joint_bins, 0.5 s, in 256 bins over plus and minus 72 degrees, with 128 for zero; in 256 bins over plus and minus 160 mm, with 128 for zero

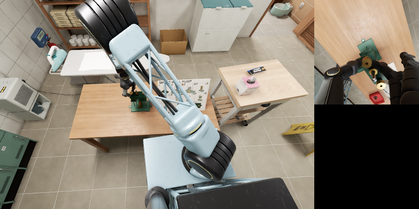R joints -43 48 -18 107 27 29 44, 617 309 1036, 0 0 -100, 79 -61 1, 24, tips 0 -24 175, 30 100 174, 0 23 178, -30 107 171. Torso joints 748. Base. Camera 6 194 1882, 49 -7 -87, -15 -99 0

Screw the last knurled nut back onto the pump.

135 127 137 128 116 126 102 48 128 119 130 128 130 127 128 142 132 128 129 127 128 128 128 128
